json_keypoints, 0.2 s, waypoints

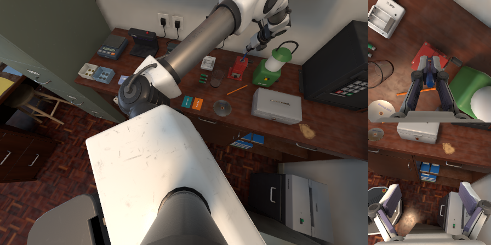R 507 -328 321, 46 62 -63, 83 -55 7, 96. L 715 451 186, 10 43 -90, 97 -23 0, 6. Camera 82 48 707, 17 32 -93, 88 -47 0
{"right": {"points": [451.9, -403.3, 396.7, 459.0, -296.7, 317.0, 555.8, -360.1, 325.2]}, "left": {"points": [702.6, 399.6, 294.0, 727.1, 448.5, 186.4, 702.0, 454.4, 186.5]}}

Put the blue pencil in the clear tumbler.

{"right": {"points": [452.3, -402.9, 396.6, 459.5, -296.4, 316.8, 556.3, -359.8, 325.1]}, "left": {"points": [703.7, 399.5, 322.1, 725.3, 449.1, 214.5, 705.9, 453.7, 214.6]}}
